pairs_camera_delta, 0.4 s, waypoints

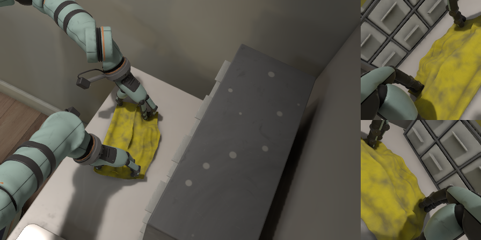R -151 112 905, -13 48 87, 99 12 9, 66, tips 14 2 105, 17 80 106, 4 82 105. L -118 -28 989, -14 49 86, -90 -42 10, 64, tips 13 -2 105, 17 -76 108, 4 -81 105. Camera 874, 14 -48 -86

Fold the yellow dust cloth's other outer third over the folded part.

R: position x=+8 y=-10 z=-20 rotation rx=-0.4 ry=-0.4 rz=+0.2 grip=-33 thumb thumb_x=-1 thumb_y=+14 thumb_z=-1 index index_x=+0 index_y=-19 index_z=+0 middle middle_x=+0 middle_y=-20 middle_z=+0 | L: position x=+13 y=-11 z=-24 rotation rx=+0.2 ry=-0.2 rz=+0.2 grip=-51 thumb thumb_x=+1 thumb_y=-26 thumb_z=-3 index index_x=+0 index_y=+20 index_z=-4 middle middle_x=+0 middle_y=+19 middle_z=-1
